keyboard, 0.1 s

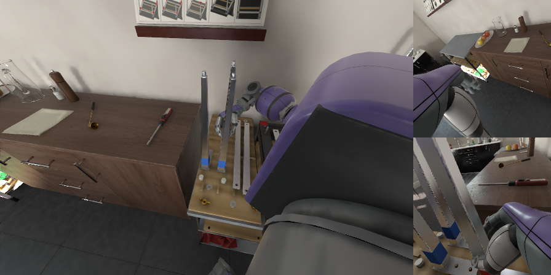R 82 419 438, -12 75 -65, -98 0 18, 21, tips 15 28 124, 24 64 125, 6 64 126, -10 40 61. L -518 -60 -179, 0 100 0, 77 0 -64, 96, tips 15 12 123, 21 -106 124, 4 -106 125, -13 -107 122. Base. Head -50 45. Camera 520, 0 71 71, 100 0 0

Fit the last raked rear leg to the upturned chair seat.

R> x15
